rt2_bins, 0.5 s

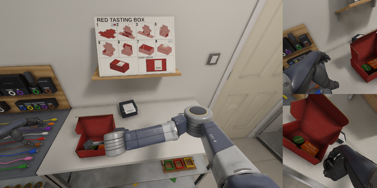R 453 65 928, 3 -1 -100, 100 0 3, 42, tips 15 19 124, 21 75 125, 4 78 125, -12 71 122, -27 73 110. L 497 434 1017, 17 -36 -92, -98 6 -20, 80, tips 15 0 125, 21 -94 125, 4 -94 125, -13 -94 122, -27 -94 107. Base. Head -7 36. Camera 121 -9 1477, 81 -10 -58, -12 -99 0

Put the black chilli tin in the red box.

0 137 223 125 129 130 126 182 128 128 128 128 128 128 128 128 128 128 128 128 128 128 128 128 128 128 128 128 128 44 128 128 128 128 128 128 128 128 128 128 128 128 128 128 128 128 128 128 128 128
